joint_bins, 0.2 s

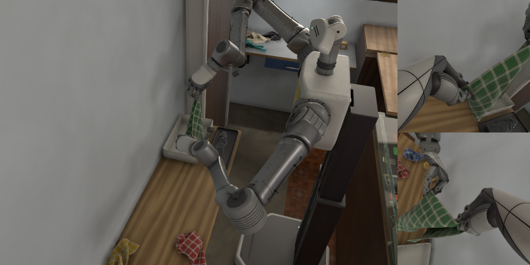R joints 114 48 -101 133 52 -53 62, 539 37 493, 33 -18 -93, 50 86 1, 0, tips 18 46 135, 29 52 135, 7 53 137, -12 51 131. L joints 37 79 -69 132 7 -20 126, 519 158 347, -1 -77 -64, -100 2 0, 0, tips 17 -42 135, 27 -52 135, 7 -52 136, -11 -52 131. Torso joints 906. Base. Camera 178 1222 1371, 21 -72 -66, -96 -29 1

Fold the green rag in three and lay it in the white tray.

119 131 126 128 127 120 147 0 128 128 128 128 128 128 128 128 128 128 128 128 152 126 108 132 141 106 116 0 128 128 128 128 128 128 128 128 128 128 128 128 129 128 128 128
